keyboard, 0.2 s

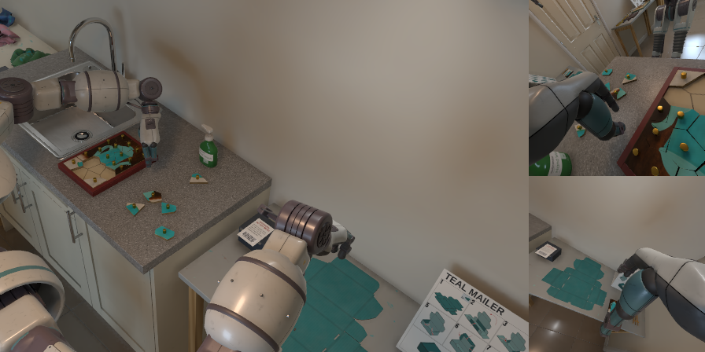R 208 931 759, 0 100 0, 72 0 70, 119, tips 21 -14 152, 30 130 154, 6 130 155. L -300 1300 1503, -3 100 -5, -29 4 95, 14, tips 21 -34 153, 23 -83 155, 8 -54 93. Base. Camera 2286, 6 66 74, 100 -10 0

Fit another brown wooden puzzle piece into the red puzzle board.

L> d45 s3 i1 q11 x1
